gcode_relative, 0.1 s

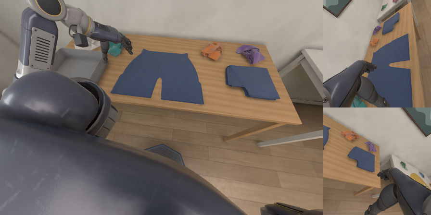R 466 -402 1132, 0 0 -100, 100 0 0, 96, tips 15 -12 123, 21 106 124, 4 106 125, -13 107 122, -28 104 102. L 361 397 1102, 9 15 -99, -87 50 0, 96, tips 15 12 123, 21 -106 124, 4 -106 125, -13 -107 122, -28 -104 102. Base. Head 29 63. Camera 86 31 1420, 40 22 -89, 48 -88 0

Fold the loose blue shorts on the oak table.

T1 G91 G1 X0.2 Y0.4 Z0.1
T2 G91 G1 X0.2 Y0.4 Z-0.2
M100 (base) 5.1 25.3 -1.7
